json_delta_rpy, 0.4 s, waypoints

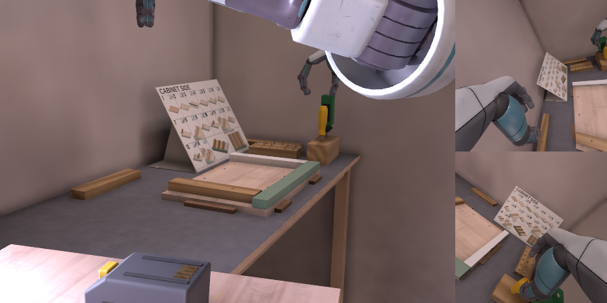R 772 -372 1101, 0 1 -100, 83 56 0, 66, tips 21 15 153, 30 101 155, 6 101 155. L 732 278 1314, 0 1 -100, -91 41 0, 46, tips 21 -25 153, 29 -91 154, 6 -92 155. Base. Camera -450 855 1259, 80 -56 -21, -57 -82 0

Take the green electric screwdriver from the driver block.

{"right": {"position": {"x": 43.7, "y": -84.3, "z": 18.2}, "rotation": {"roll": -0.6, "pitch": -0.3, "yaw": -13.5}, "grip": 0.56, "thumb": {"thumb_x": 0.2, "thumb_y": -0.1, "thumb_z": 0.0}, "index": {"index_x": 0.0, "index_y": 0.2, "index_z": 0.0}, "middle": {"middle_x": 0.0, "middle_y": -0.4, "middle_z": 0.0}}, "left": {"position": {"x": -0.1, "y": 0.1, "z": -0.8}, "rotation": {"roll": 0.1, "pitch": 0.2, "yaw": 0.0}, "thumb": {"thumb_x": 0.5, "thumb_y": 0.4, "thumb_z": -0.1}}}
